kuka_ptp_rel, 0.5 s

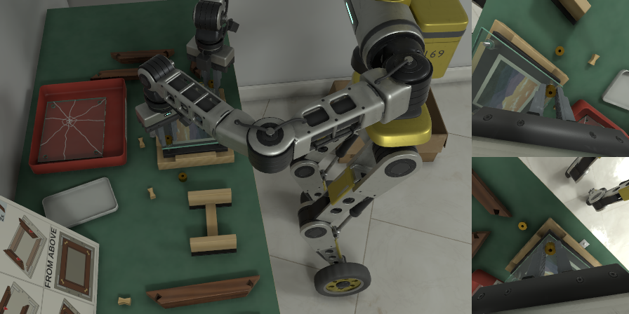R joints 101 20 -109 97 -81 74 15, 426 -45 934, 0 0 -100, -86 51 0, 19. L joints 81 26 -80 73 -100 93 -14, 538 140 935, 0 0 -100, 87 50 0, 19. Torso joints 417. Base. Camera 424 892 1834, -4 -61 -80, -100 6 0

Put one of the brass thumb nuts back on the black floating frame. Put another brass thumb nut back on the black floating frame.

R: PTP_REL {A1 3.27, A2 -1.14, A3 -3.78, A4 0.05, A5 2.88, A6 -2.80, A7 63.29}
R: GRIP(0.0)
L: PTP_REL {A1 1.55, A2 0.46, A3 -2.54, A4 0.38, A5 2.02, A6 -1.19, A7 -63.36}
L: GRIP(0.0)
